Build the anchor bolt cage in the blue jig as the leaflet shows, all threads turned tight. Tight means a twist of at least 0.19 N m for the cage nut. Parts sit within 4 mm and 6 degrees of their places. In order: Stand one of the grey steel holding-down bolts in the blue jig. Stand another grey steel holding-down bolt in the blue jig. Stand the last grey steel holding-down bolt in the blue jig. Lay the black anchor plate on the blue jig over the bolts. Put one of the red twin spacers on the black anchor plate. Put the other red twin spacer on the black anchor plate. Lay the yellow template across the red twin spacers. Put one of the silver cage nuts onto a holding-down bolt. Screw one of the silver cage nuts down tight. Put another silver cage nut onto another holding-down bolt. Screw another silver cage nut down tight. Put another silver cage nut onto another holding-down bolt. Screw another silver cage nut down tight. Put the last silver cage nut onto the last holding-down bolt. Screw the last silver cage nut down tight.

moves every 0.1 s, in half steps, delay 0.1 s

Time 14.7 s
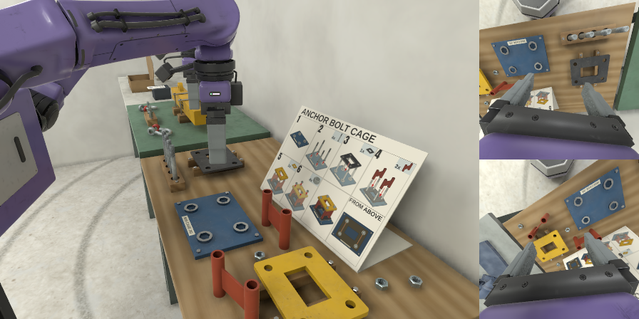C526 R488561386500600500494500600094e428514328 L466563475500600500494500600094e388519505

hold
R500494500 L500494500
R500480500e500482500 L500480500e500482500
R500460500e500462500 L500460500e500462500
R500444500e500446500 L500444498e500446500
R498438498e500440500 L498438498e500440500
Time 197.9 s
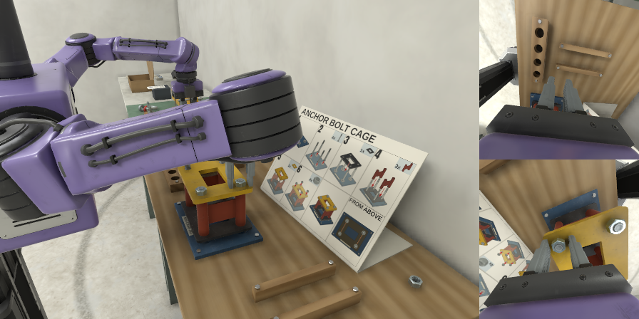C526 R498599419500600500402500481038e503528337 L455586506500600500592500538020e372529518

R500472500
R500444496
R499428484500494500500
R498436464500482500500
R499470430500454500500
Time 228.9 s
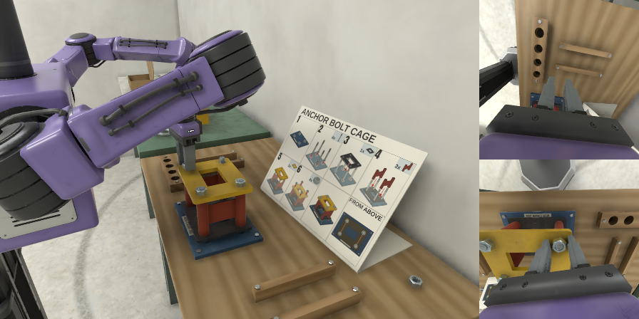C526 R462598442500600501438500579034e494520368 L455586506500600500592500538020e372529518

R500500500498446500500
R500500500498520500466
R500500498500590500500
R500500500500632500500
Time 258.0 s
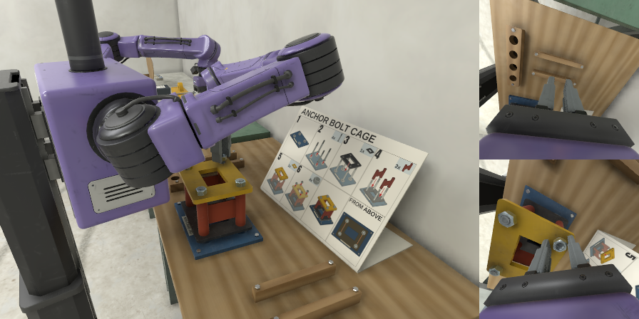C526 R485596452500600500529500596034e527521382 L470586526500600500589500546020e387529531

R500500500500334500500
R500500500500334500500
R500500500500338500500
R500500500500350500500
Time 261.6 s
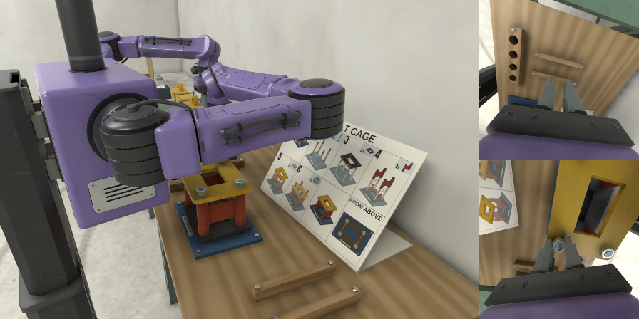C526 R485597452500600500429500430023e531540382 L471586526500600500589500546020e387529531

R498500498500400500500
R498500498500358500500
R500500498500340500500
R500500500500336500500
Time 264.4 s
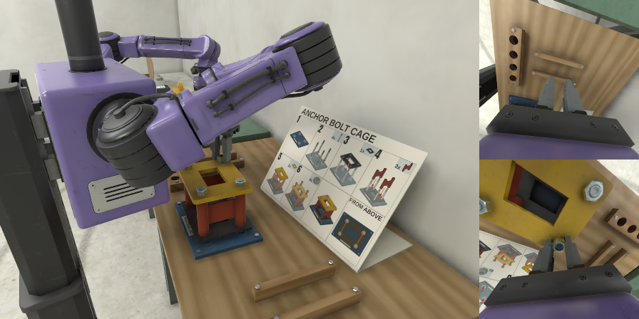C526 R485597452500600500415500553025e525519382 L471586526500600500589500546020e387529531

R500500500500662500500e508520500
R500500500500664500500
R500500500500666500500
R502500500500666500500
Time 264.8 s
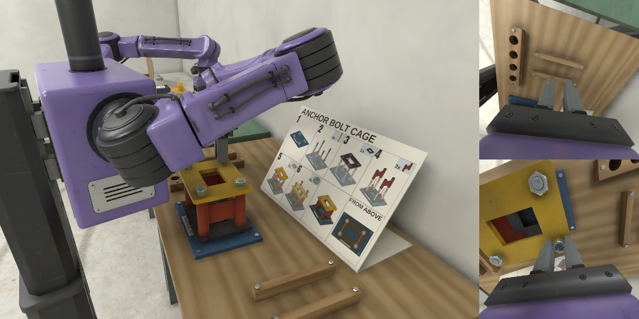C526 R485597452500600500483500598023e526521382 L470586526500600500589500546020e387529531

R500500498500666500500
R500500498500666500500
R500500498500666500500
R500500498500666500500
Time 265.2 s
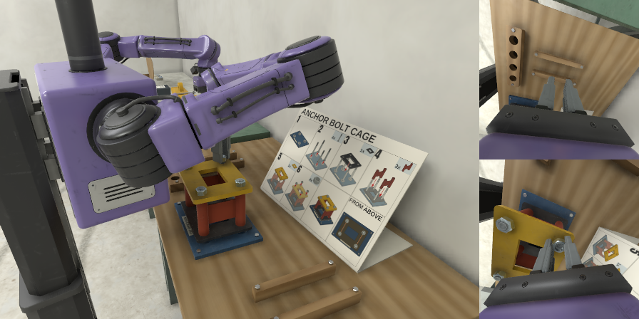C526 R485597452500600500574500567023e528524382 L470586526500600500589500546020e387529531

R500500496500666500500
R500500496500666500500
R500502496500666502500
R498502496500668502500
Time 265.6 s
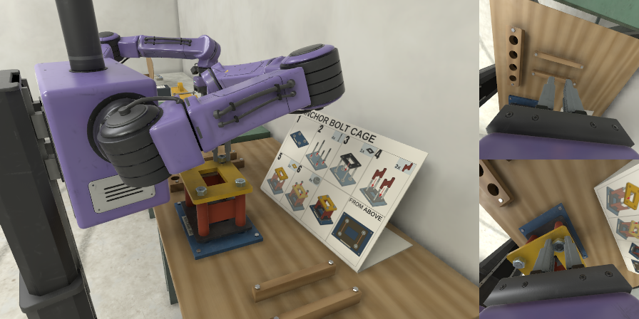C526 R485597452500600500599500484023e529528382 L471586526500600500589500546020e387529531

R498502498500668502500
R498502498500666500500
R498502498500666502500
R498502498500666502500e508536498
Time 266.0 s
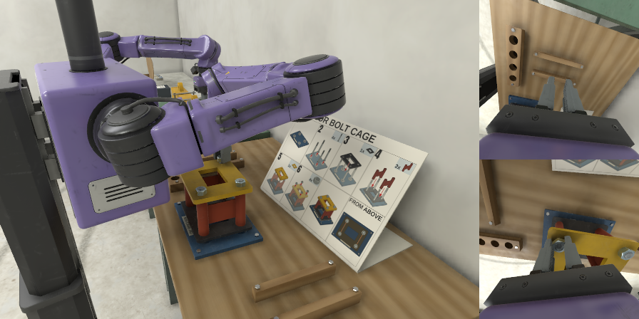C526 R485597452500600500558500419023e529531382 L471586526500600500589500546020e387529531

R498502498500666502500
R496502498500666500500
R496502498500658500500
R496502500500616500500
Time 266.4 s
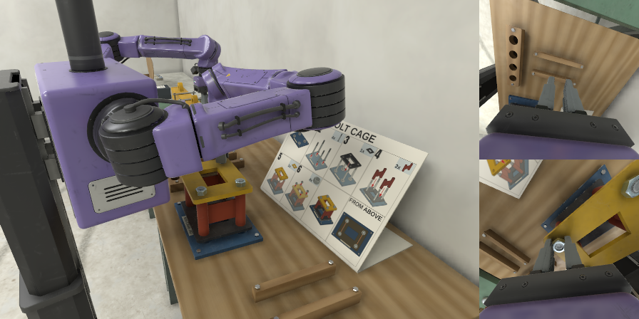C526 R485597452500600500463500407023e531537382 L471586526500600500589500546020e387529531

R496502500500568502500
hold
hold
hold
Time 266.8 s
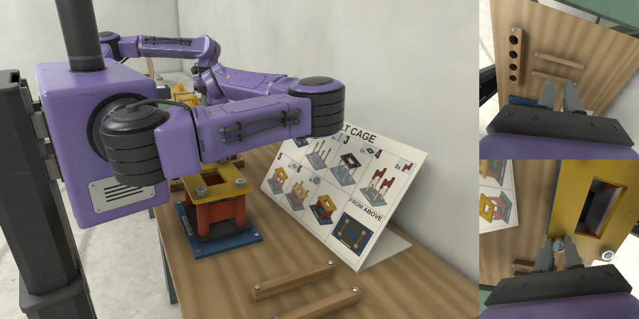C526 R485597452500600500429500429023e531539382 L471586526500600500589500546020e387529531

hold
R500500500500500500500
hold
hold
R498500500
R500500500500500500500
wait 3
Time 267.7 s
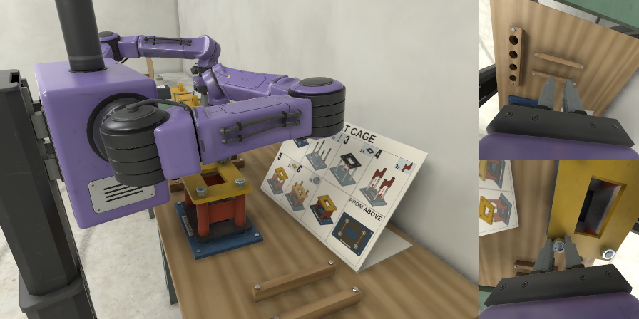C526 R485597452500600500429500430023e531539382 L470586526500600500589500546020e387529531

R498500500500490500511
R498500500500448500500
R496500502500400500500
R496500500500362500500
R498500502500344500500
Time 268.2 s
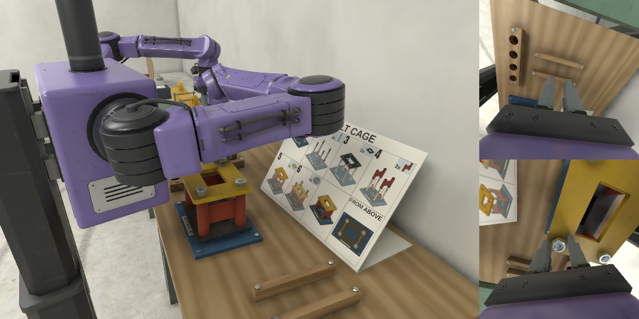C526 R485597452500600500453500412034e530537382 L470586526500600500589500546020e387529531

R500500500500338500500
R500500500500334500500
R500500500500334500500
R500500500500334500500
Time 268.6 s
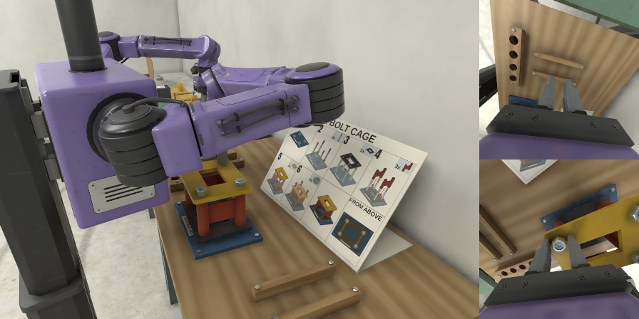C526 R485597452500600500526500403034e530533382 L470586526500600500589500546020e387529531

R500500500500334500500
R500498500500334500500
R500500500500334500500
R500498500500334500500
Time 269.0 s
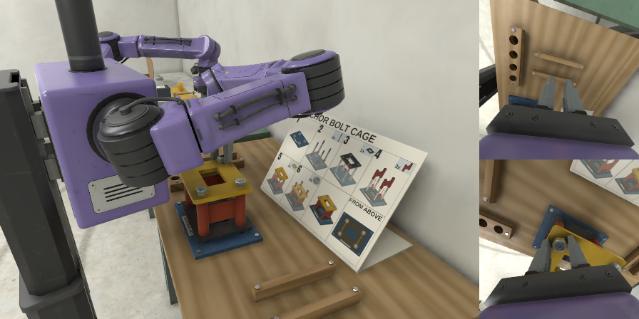C526 R485597452500600500596500471034e528527382 L470586526500600500589500546020e387529531

R500500498500334500500
R500500498500334500500
R500500498500334500500
R500500500500334500500
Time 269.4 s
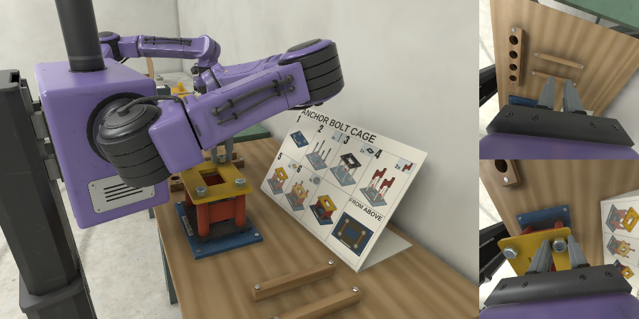C526 R485597452500600500582500557034e527523382 L470586526500600500589500546020e387529531

R500500500500334500500
R500500500500334500500
R500500500500334500500
R500500500498334500500
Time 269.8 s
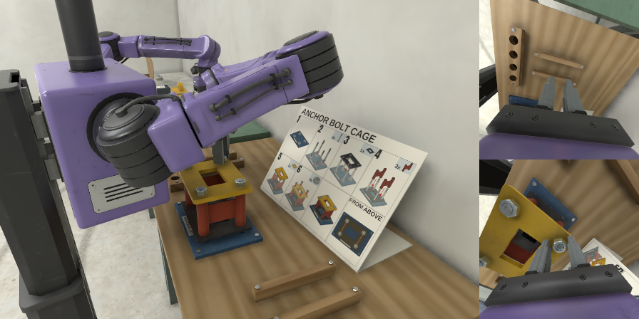C526 R485597452500600500507500600034e526521382 L470586526500600500589500546020e387529531

R500500500500334500500
R500498500500336500500
R500498500500350500500
R500500500500376500500
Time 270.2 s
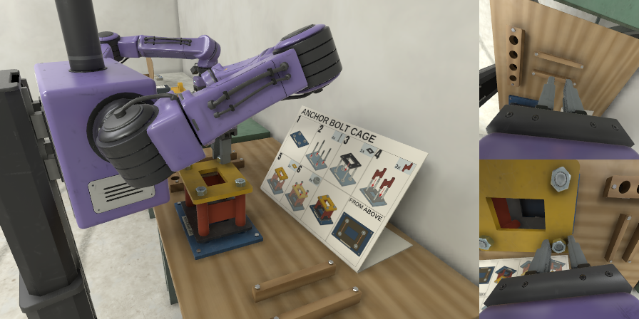C526 R485597452500600500427500568034e525519382 L470586526500600500589500546020e387529531

R500500500500446500500
R500500500500520500466
R500500500500590500500
R500500500500632500500
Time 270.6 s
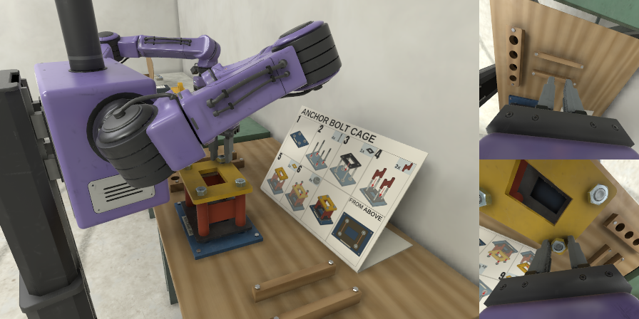C526 R485597452500600500411500546025e525519382 L470586526500600500589500546020e387529531

R500500500500654500500
R498500500500662500500
R500500500500664500500
R500500500500666500500e508522500
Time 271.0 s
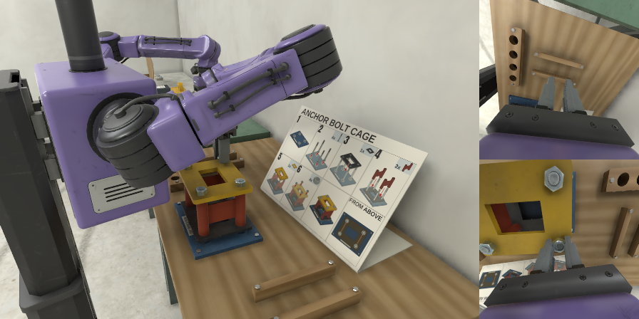C526 R485597452500600500472500596023e526520382 L470586526500600500589500546020e387529531

R500500500500666500500
R500500498500666500500
R500500498500666500500
R500500498500666500500
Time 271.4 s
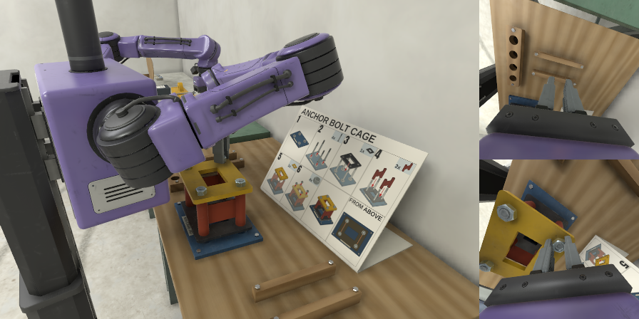C526 R485597452500600500557500582023e527524382 L470586526500600500589500546020e387529531

R498500498500666500500
R498500498500666500500
R498500498500668500500
R498500498500668500500
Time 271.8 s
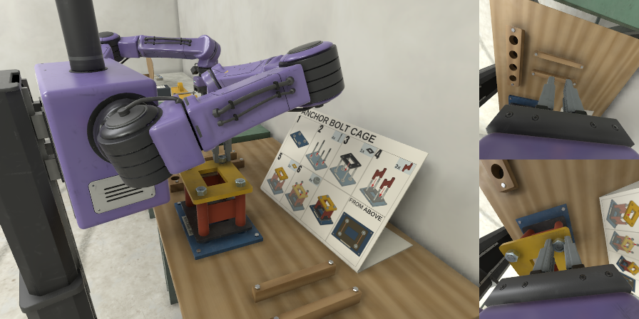C526 R485598452500600500600500507023e528526382 L471586526500600500589500546020e387529531

R498500498500666502500
R498500498500666500500
R498500498500666500500
R498500498500666500500
